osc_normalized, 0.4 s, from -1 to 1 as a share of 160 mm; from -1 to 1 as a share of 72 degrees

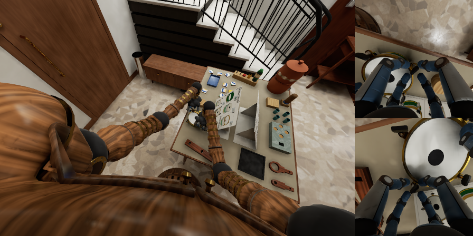R 618 -51 77, 0 -1 -100, 46 -89 1, 36, tips 0 -28 179, 28 0 179, 0 28 178, -27 0 179. L 769 69 78, 0 0 -100, 55 84 0, 36, tips 0 28 179, 27 0 178, 0 -28 179, -27 0 179. Base. Camera 102 20 1017, 48 15 -86, 29 -96 0

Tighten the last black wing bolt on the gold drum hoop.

[0.001, 0.001, -0.001, -0.001, 0.006, 0.581, 0.63, 0.000, 0.000, 0.000, 0.000, 0.000, 0.000, 0.000, 0.000, 0.000, 0.000, 0.000, 0.000, 0.001, 0.001, 0.000, -0.004, -0.001, 0.579, 0.63, 0.000, 0.000, 0.000, 0.000, 0.000, 0.000, 0.000, 0.000, 0.000, 0.000, 0.000, 0.000, 0.000, 0.000, 0.000]
